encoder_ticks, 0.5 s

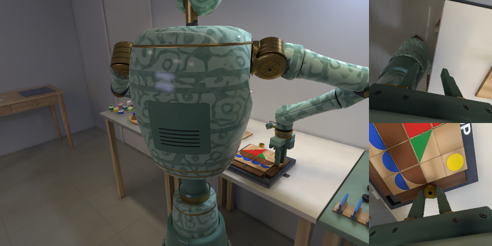R joints 30 78 -84 130 59 -70 -145, 200 -333 61, 1 0 -100, 77 -63 1, 25. L joints 56 37 -98 122 79 -99 -5, 273 125 86, 1 1 -100, 81 -58 1, 49. Torso joints 452. Base. Camera -774 -186 628, 89 25 -38, 25 -97 -4
2393,2939,1097,3532,2719,1247,393,25,2691,2470,936,3442,2947,920,1993,49,452,0,0,2048

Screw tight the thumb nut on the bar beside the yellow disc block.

2338,2929,1160,3531,2730,1223,1148,15,2691,2470,936,3442,2948,919,1993,49,452,0,0,2048
